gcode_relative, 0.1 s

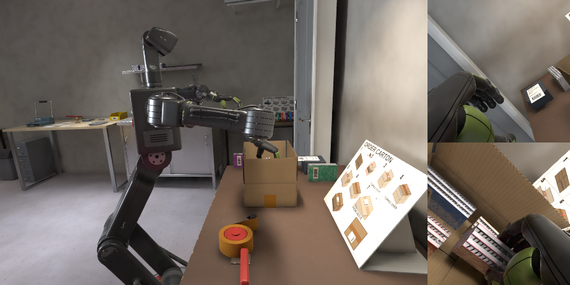R 463 -102 153, -6 -1 -100, 96 -26 -6, 30, tips 15 25 124, 21 71 125, 3 70 125, -13 68 122, -27 67 109. L 449 302 350, 44 -17 -88, -82 33 -47, 47, tips 15 -16 124, 21 -77 126, 4 -78 125, -12 -78 121, -27 -80 109. Base. Camera 28 -1086 528, 20 95 -23, 97 -22 -7

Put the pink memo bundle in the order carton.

T1 G91 G1 X0.1 Y-0.2 Z-15.8 A0.0 B0.0 C0.0 S15.8
